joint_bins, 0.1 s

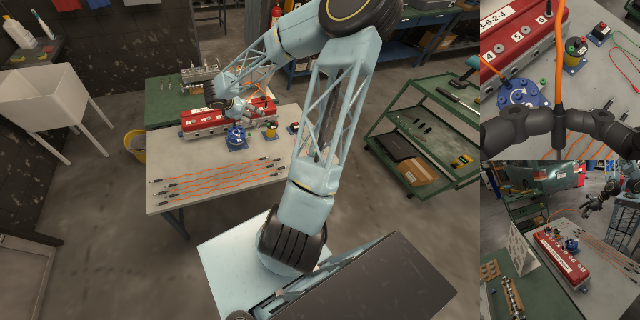R joints 51 37 61 124 -91 66 -146, 661 -180 352, 29 -58 -76, -86 -51 6, 7, tips 0 -17 156, 30 99 175, 0 13 159, -30 95 176. Torso joints 632. Base. Camera 5 170 974, 53 -27 -81, -45 -89 0

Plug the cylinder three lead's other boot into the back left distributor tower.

116 135 118 125 111 141 141 0 128 128 128 128 128 128 128 128 128 128 128 128 128 128 128 128
